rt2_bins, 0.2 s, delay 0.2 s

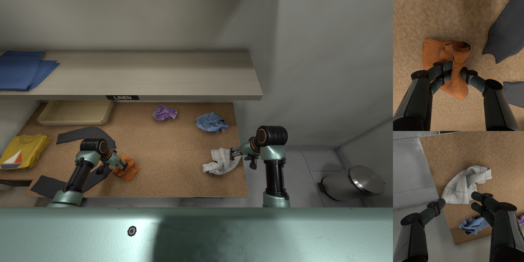R 381 -200 972, 8 17 -98, 9 98 18, 49, tips 0 -34 146, 12 32 146, -12 32 146. L 382 410 846, 0 0 -100, 34 94 0, 10, tips 0 11 145, 12 -17 147, -12 -16 147. Base. Head 0 58. Camera 121 1 1618, 53 0 -85, 0 -100 0

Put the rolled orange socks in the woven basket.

0 128 128 128 128 128 128 157 128 128 128 128 128 128 128 128 128 128 127 130 152 119 127 255 128 128 128 128 128 128 128 128 128 128 128 128 128 128
